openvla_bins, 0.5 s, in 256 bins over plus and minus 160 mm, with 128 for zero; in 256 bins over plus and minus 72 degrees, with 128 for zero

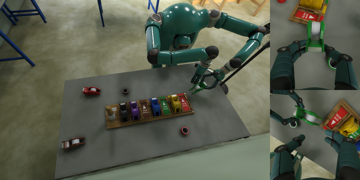R 427 -79 853, 11 50 86, -63 71 -33, 54, tips 0 -36 145, 12 35 146, -12 35 146. L 533 -40 950, -63 61 49, -43 -79 44, 38, tips 0 28 145, 12 -28 146, -12 -28 146. Base. Camera 879, 3 -50 -87

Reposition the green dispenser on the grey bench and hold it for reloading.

206 168 168 136 121 145 109 128 128 128 128 128 128 128 128 128 180 148 160 128 123 121 48 128 128 128 128 128 128 128 128 128 128 128 128
